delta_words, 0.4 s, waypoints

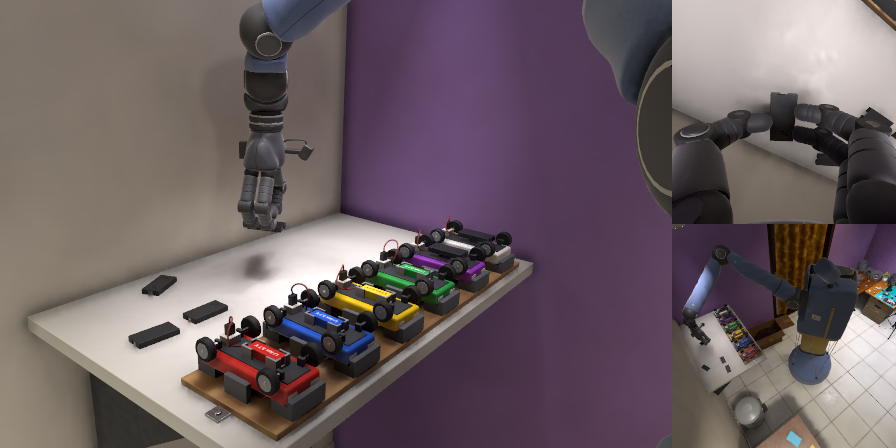R -120 336 1028, 0 100 2, -21 1 -98, 24, tips 0 -25 159, 15 21 160, -15 21 160. Base. Camera 1231, 1 31 95, 100 -3 0

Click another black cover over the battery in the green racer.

R right 87 up 26 near 42 tipnear 1 cw 9 close 15t500506497i500495498m500495498
